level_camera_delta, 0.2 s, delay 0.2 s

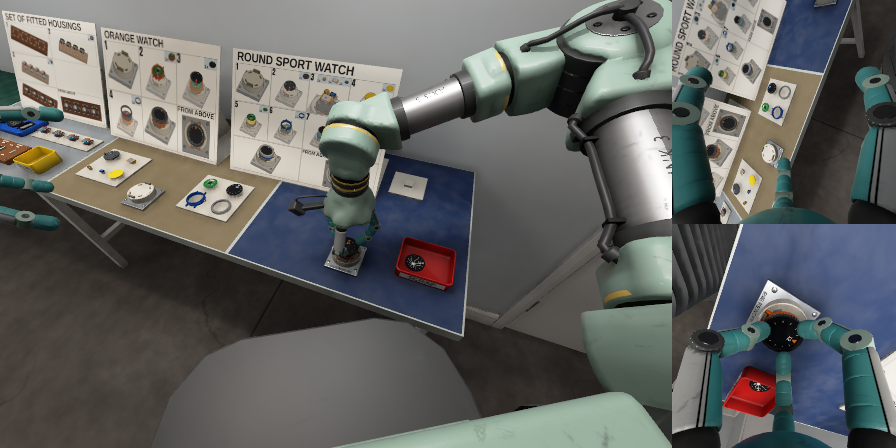R 23 445 333, 0 100 0, 33 0 94, 33, tips 0 -25 145, 22 11 145, -22 12 145. L -400 244 297, 66 59 46, 43 21 -88, 142, tips 0 82 147, 71 -41 147, -71 -41 147. Base. Camera 498, 0 76 65, 100 0 0

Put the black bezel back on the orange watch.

R502501499501625499485t500508497i487494494m512494495 L500500500 B500500500
